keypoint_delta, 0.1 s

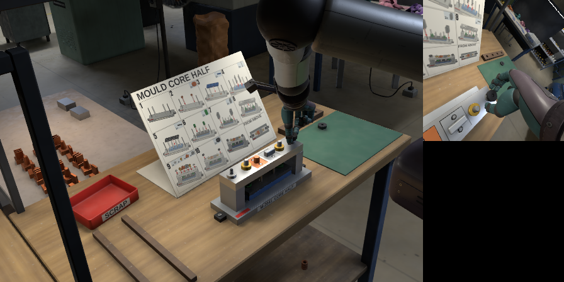R 182 575 1003, 0 100 0, 34 0 94, 34, tips 15 22 125, 24 71 125, 6 71 125, -10 40 66, -21 39 60. Base. Camera 702, -3 50 86, 100 6 0

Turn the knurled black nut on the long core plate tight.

R502501501498499496501499504t500499499i500501500m500500500r500500500l500500500 B500500500
